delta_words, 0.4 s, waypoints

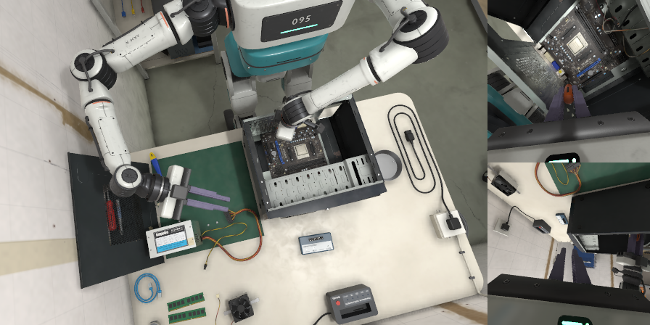R -63 782 64, 83 53 -16, 19 0 98, 16. L 122 951 347, -5 98 18, -28 16 -95, 20. Base. Camera 1802, -1 97 22, 100 1 0

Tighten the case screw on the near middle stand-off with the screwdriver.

R right 0 L down 2 near 1 tipnear 1 cw 8 tipleft 1 close 20 B500500500
